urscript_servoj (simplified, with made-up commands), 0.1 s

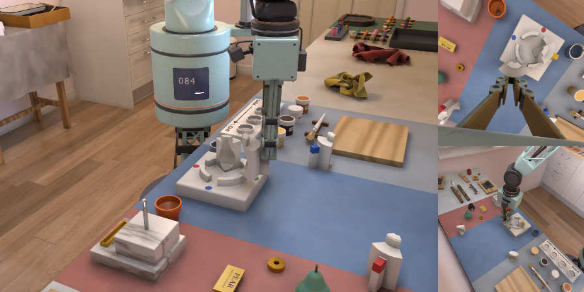R joints -12 43 104 0 32 -72, 787 165 136, 2 0 -100, -99 11 -2, 13. Torso joints 153. Base. Camera 1586 12 558, -89 5 -46, 6 100 0
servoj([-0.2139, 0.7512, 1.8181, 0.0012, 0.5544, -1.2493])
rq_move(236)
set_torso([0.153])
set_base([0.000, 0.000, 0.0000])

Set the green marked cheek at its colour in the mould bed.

servoj([-0.2120, 0.7335, 1.8575, 0.0059, 0.5483, -1.0236])
rq_move(253)
set_base([0.000, 0.000, -0.0001])
